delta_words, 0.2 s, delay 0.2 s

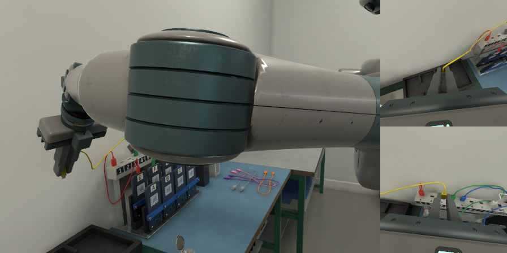R -222 276 986, -65 66 37, 50 0 87, 16. L -314 221 626, -48 76 43, 66 0 75, 12. Base. Camera 566, -1 21 98, 100 5 0

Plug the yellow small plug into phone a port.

R left 2 down 8 away 1 tipaway 0 close 16 L down 3 close 12
